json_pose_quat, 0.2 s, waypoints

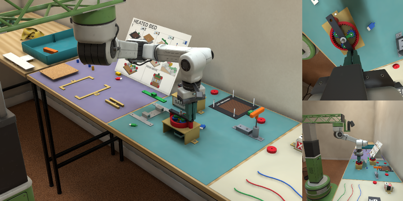R 623 -159 110, 0 0 -100, 95 -31 0, 7. Base. Camera -407 -1126 934, 57 67 -47, 75 -66 -3
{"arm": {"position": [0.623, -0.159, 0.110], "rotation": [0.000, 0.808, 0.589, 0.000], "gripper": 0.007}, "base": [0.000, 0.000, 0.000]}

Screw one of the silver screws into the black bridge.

{"arm": {"gripper": 0.000}}
